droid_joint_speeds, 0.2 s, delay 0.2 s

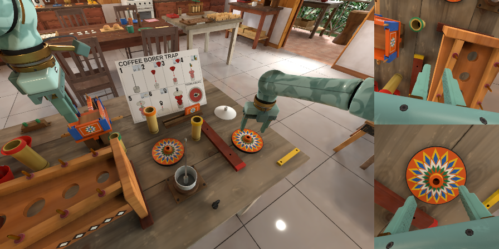R joints 101 34 -111 68 124 -86 64, 599 -271 91, -1 -1 -100, -11 -99 1, 72. L joints 119 59 -91 111 149 -126 38, 445 283 305, 1 1 -100, -87 -49 -1, 22. Torso joints 290. Base. Head 0 45. Camera 167 0 548, 71 0 -71, 0 -100 0

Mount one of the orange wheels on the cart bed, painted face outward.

[0.00, 0.01, 0.00, 0.01, 0.00, 0.00, 0.00, 0.35, 0.02, 0.00, 0.00, 0.01, 0.02, -0.01, 0.02, 0.80, 0.000, 0.000, 0.000, 0.00, 0.00, 0.00]
